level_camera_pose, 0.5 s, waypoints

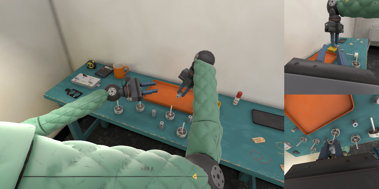R 211 569 670, -33 94 4, 72 27 -64, 19. L 64 523 657, 98 -2 18, 18 33 -93, 32. Camera 1541, 0 66 75, 100 0 0
R553642417467594504572527436019 L516631414598498518518533407032

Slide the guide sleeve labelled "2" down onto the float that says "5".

R538636420450585517525534409009 L516631414598499518517532407032
